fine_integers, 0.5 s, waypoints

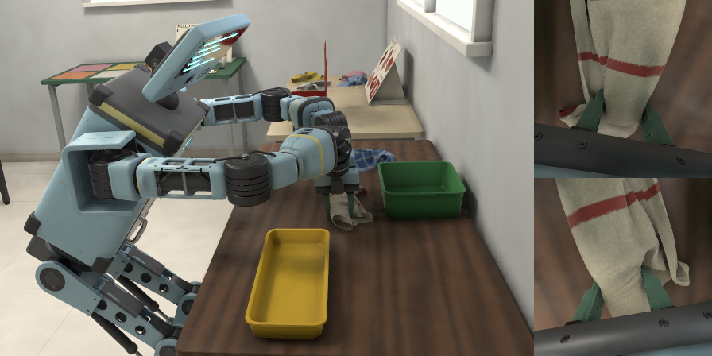R 608 -64 17, 7 1 -100, 100 0 7, 47. L 602 68 16, 7 1 -100, -100 0 -7, 44. Base. Camera 609 -1431 645, -13 93 -35, 99 11 -6
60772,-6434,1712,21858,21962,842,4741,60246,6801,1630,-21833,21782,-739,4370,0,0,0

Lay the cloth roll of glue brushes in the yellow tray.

60447,-6523,4330,21937,21885,807,4058,59826,6724,4229,-21763,21882,-716,3696,12,-2,0
